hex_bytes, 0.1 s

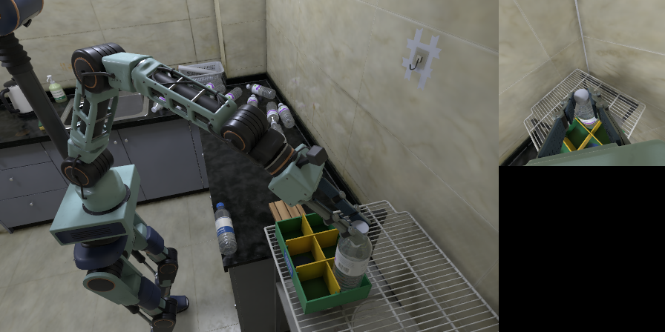R 175 457 347, 72 61 -34, -42 -2 -91, 30. Base. Camera 941, -4 65 76, 100 6 0

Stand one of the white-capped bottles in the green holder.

7F77FE809800800800AC6800800800
